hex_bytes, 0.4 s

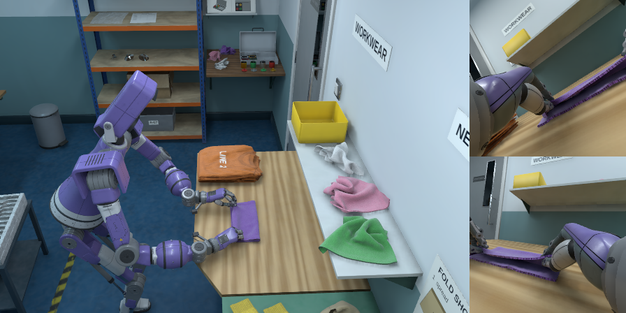R 22 1329 1352, 49 56 67, 73 -68 3, 0, tips 15 39 124, 22 49 125, 4 47 125, -13 47 122. L 2 1328 1547, 79 62 4, -62 79 -3, 0, tips 14 -39 124, 21 -53 126, 3 -53 127, -13 -47 122. Base. Camera 2141, 0 56 83, 100 -1 0

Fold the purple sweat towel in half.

80C8247F0800800800AE87C35788E8822A238907F39748467FA8E57FE7FF7C27D9800800800A7F7C8A908E881A5E48817F269084680071A7FE800800800
